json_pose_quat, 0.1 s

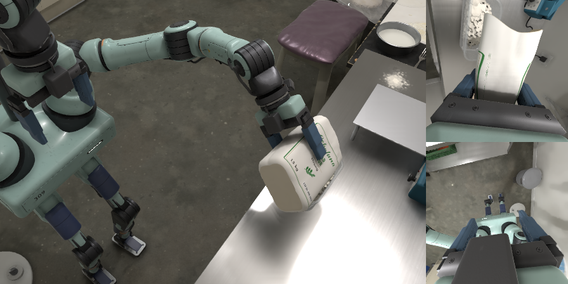R 289 -68 343, 0 0 -100, 0 -100 0, 94. L 625 221 174, 70 -16 -70, 72 12 69, 76. Camera 748 -274 823, -36 50 -79, 82 58 0
{"right": {"position": [0.289, -0.068, 0.343], "rotation": [0.000, 1.000, 0.000, 0.000], "gripper": 0.094}, "left": {"position": [0.625, 0.221, 0.174], "rotation": [0.334, 0.633, 0.670, 0.197], "gripper": 0.076}}

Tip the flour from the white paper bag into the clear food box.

{"left": {"position": [0.625, 0.198, 0.173], "rotation": [0.227, 0.679, 0.622, 0.317], "gripper": 0.074}}
